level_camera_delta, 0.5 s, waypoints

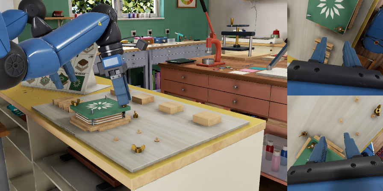R -58 214 784, 22 97 -9, -6 -8 -100, 43. L -244 183 885, 31 94 11, -65 29 -70, 40. Base. Camera 1163, -1 25 97, 100 2 0

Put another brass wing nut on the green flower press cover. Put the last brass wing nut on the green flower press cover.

R522514400492555467500 L549499509526564496500 B500500500
